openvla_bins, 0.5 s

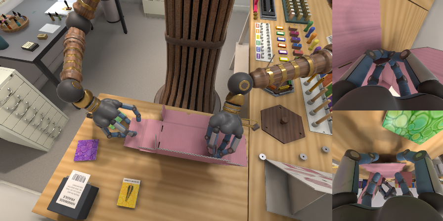R -161 74 763, 61 50 62, 67 -74 -7, 75, tips 0 -47 179, 47 0 179, 0 47 179, -48 0 179. L 195 172 667, -22 94 27, 64 35 -68, 1, tips 0 10 178, 10 1 177, 0 -11 177, -12 -1 177. Base. Camera 728, -5 -53 -85

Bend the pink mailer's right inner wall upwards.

148 125 111 122 142 122 98 128 128 128 128 128 128 128 128 128 128 128 128 123 127 129 124 145 119 0 128 128 127 128 127 128 128 128 128 128 129 127 128 128 128
